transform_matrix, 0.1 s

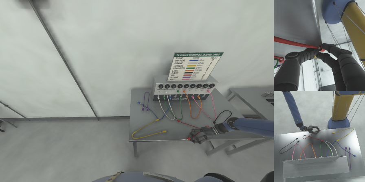R 447 -501 871, -5 80 -60, -96 13 26, 0, tips 0 -13 173, 15 15 178, -15 -1 173. Base. Camera 137 -12 1746, 73 -1 -68, -1 -100 -1
matrix: -0.285 -0.957 -0.049 0.447 -0.589 0.134 0.797 -0.501 -0.756 0.256 -0.602 0.871; gripper: 0.000; thumb: 0.000 -0.013 0.173; index: 0.015 0.015 0.178; middle: -0.015 -0.001 0.173
base: 0.000 0.000 0.000

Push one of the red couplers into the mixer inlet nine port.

matrix: -0.289 -0.956 -0.054 0.446 -0.592 0.134 0.795 -0.501 -0.752 0.261 -0.605 0.869; thumb: 0.000 0.005 0.165; index: 0.015 -0.006 0.169; middle: -0.015 -0.007 0.169
